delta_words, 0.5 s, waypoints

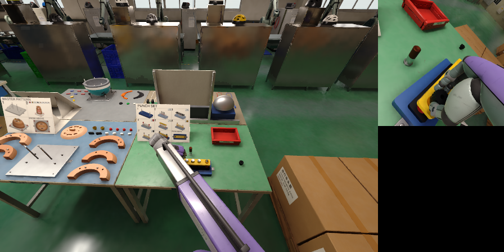R -64 780 591, 1 100 1, 97 -1 24, 22, tips 15 29 122, 22 63 123, 4 68 124, -12 60 120, -27 62 108. Base. Camera 894, 0 66 75, 100 0 0

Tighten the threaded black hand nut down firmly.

R right 0 tipaway 0 open 18t501491500i499513500m500507499r500514500l500512500 B500500500
